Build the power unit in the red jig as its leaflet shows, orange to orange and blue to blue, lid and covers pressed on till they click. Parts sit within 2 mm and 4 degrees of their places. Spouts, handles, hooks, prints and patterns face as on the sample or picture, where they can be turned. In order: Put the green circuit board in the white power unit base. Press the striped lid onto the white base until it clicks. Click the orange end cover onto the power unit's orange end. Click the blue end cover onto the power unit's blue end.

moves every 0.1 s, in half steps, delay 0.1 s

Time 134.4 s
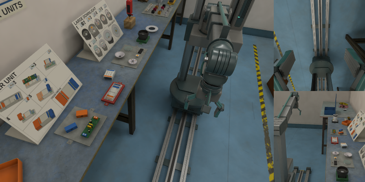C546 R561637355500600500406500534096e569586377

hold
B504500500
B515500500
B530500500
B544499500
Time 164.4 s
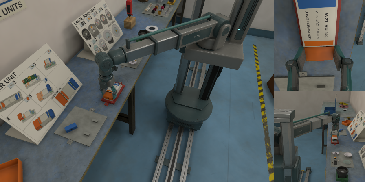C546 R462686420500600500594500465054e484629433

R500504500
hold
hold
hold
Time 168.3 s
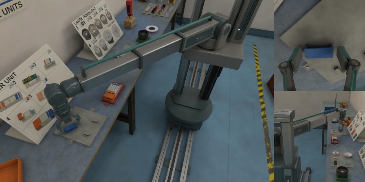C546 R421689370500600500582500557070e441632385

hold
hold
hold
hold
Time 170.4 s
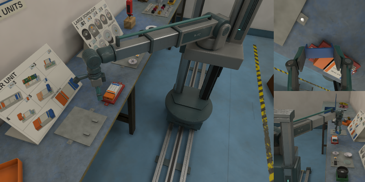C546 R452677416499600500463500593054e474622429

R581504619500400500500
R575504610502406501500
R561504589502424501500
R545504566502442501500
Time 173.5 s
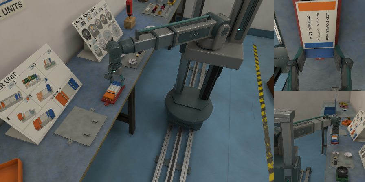C546 R472686445500600500406500535054e494630456

hold
hold
hold
hold
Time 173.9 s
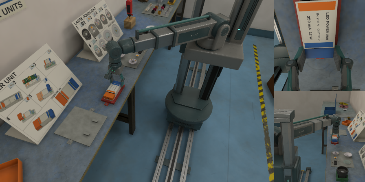C546 R472686445500600500406500535054e494629456

R500502500
R500506500500500500513
hold
hold
hold
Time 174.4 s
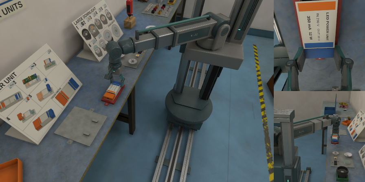C546 R472686445500600500406500535059e494630455

hold
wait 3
R500490500
R498474499
R496446493
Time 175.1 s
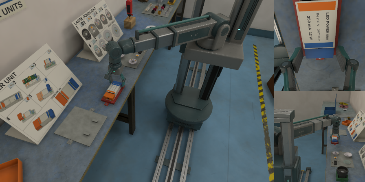C546 R472686445500600500406500535067e494629456

R493420483
R491404474
R490402472
R492418479
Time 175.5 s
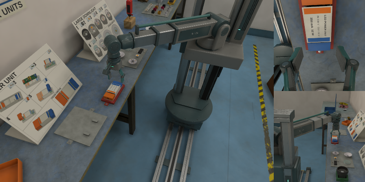C546 R471675443500600500406500535067e493620453

R495442488
R499468496
hold
hold
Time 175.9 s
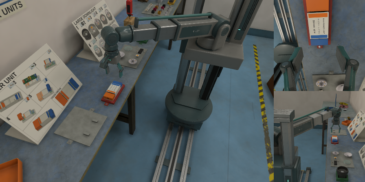C546 R470663440500600500406500535067e492610451

hold
hold
hold
hold
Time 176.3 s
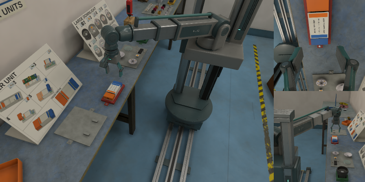C546 R470663440500600500406500535067e492610451

hold
hold
hold
hold
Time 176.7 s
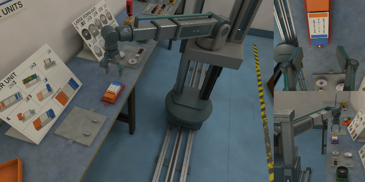C546 R470663440500600500406500535067e492610451

done
